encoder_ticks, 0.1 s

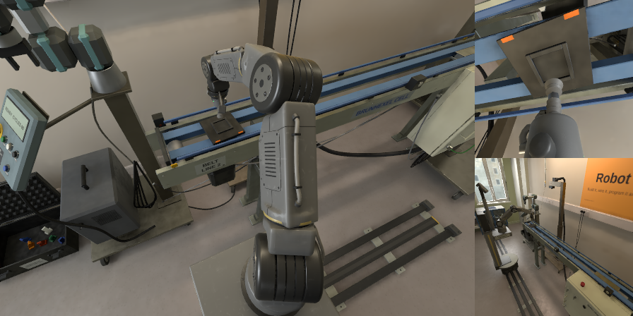R joints 27 42 28 81 -21 63 5, 611 -80 60, 0 0 -100, 0 100 0, 40. Torso joints 486. Base. Head -24 52. Camera 8 121 624, 56 -25 -79, -41 -91 0
2353,2527,2371,2966,1809,2761,2106,40,486,0,0,2048,1772,2644

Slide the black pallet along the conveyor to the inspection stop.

2350,2531,2369,2966,1807,2754,2108,40,486,0,0,2048,1772,2644
